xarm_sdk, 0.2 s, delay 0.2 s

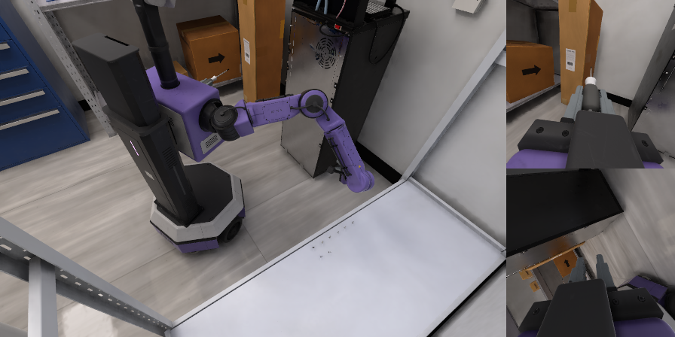R 390 -590 489, 66 53 -54, -47 -27 -84, 23. L 488 300 559, 100 0 0, 0 -100 -5, 29. Base. Camera -403 -727 1312, 51 41 -76, 60 -80 -3
right.set_servo_cartesian([390.1, -590.3, 489.1, -122.6, 4.0, -53.7])
right.set_gripper_position(207)
left.set_servo_cartesian([487.8, 299.8, 558.6, -87.8, -87.1, -92.0])
left.set_gripper_position(265)
base.move(0.0, 0.0, 0.0)

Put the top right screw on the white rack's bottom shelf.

right.set_servo_cartesian([458.3, -540.3, 587.8, -104.6, 7.5, -56.1])
left.set_servo_cartesian([487.8, 299.8, 558.8, -86.4, -87.1, -93.5])
left.set_gripper_position(178)
